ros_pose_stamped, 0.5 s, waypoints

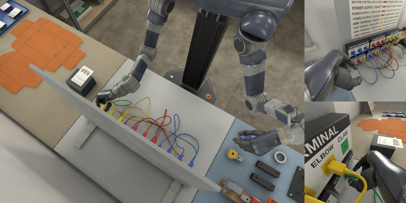R 590 -256 88, 61 3 -79, 6 -100 1, 11, tips 16 29 124, 15 65 126, 7 44 67, -10 42 59, -22 41 53. L 422 361 271, -3 -61 -79, -95 25 -16, 11, tips 15 -28 124, 15 -65 125, 7 -43 74, -10 -40 66, -21 -39 59. Base. Camera 738 181 1056, -31 -23 -92, -54 84 -3
right_pose: {position: {x: 0.5896, y: -0.2563, z: 0.0879}, orientation: {x: -0.946, y: -0.030, z: -0.324, w: 0.005}}
right_gripper: {position: 0.0111}
right_thumb: {thumb_x: 0.0165, thumb_y: 0.0285, thumb_z: 0.1237}
right_index: {index_x: 0.0151, index_y: 0.0652, index_z: 0.1255}
right_middle: {middle_x: 0.0067, middle_y: 0.0441, middle_z: 0.0666}
right_ring: {ring_x: -0.0099, ring_y: 0.0421, ring_z: 0.0587}
right_little: {little_x: -0.0220, little_y: 0.0406, little_z: 0.0534}
left_pose: {position: {x: 0.4220, y: 0.3606, z: 0.2712}, orientation: {x: 0.557, y: -0.764, z: 0.255, w: 0.202}}
left_gripper: {position: 0.0110}
left_thumb: {thumb_x: 0.0148, thumb_y: -0.0283, thumb_z: 0.1243}
left_index: {index_x: 0.0151, index_y: -0.0655, index_z: 0.1253}
left_middle: {middle_x: 0.0066, middle_y: -0.0431, middle_z: 0.0742}
left_ring: {ring_x: -0.0096, ring_y: -0.0403, ring_z: 0.0659}
left_little: {little_x: -0.0211, little_y: -0.0394, little_z: 0.0593}
base: {forward: 0.0000, left: 0.0000, turn_left: 0.000}

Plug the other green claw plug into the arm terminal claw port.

right_pose: {position: {x: 0.5287, y: -0.2585, z: 0.1606}, orientation: {x: -0.940, y: -0.107, z: -0.324, w: 0.031}}
right_thumb: {thumb_x: 0.0149, thumb_y: 0.0283, thumb_z: 0.1247}
right_index: {index_x: 0.0147, index_y: 0.0656, index_z: 0.1255}
right_middle: {middle_x: 0.0057, middle_y: 0.0437, middle_z: 0.0736}
right_ring: {ring_x: -0.0099, ring_y: 0.0406, ring_z: 0.0647}
right_little: {little_x: -0.0216, little_y: 0.0397, little_z: 0.0588}
left_pose: {position: {x: 0.4220, y: 0.3607, z: 0.2711}, orientation: {x: 0.557, y: -0.764, z: 0.255, w: 0.201}}
left_thumb: {thumb_x: 0.0147, thumb_y: -0.0284, thumb_z: 0.1243}
left_index: {index_x: 0.0156, index_y: -0.0647, index_z: 0.1252}
left_middle: {middle_x: 0.0065, middle_y: -0.0432, middle_z: 0.0736}
left_ring: {ring_x: -0.0096, ring_y: -0.0403, ring_z: 0.0657}
left_little: {little_x: -0.0217, little_y: -0.0395, little_z: 0.0592}
base: {forward: -0.0002, left: 0.0000, turn_left: 0.000}
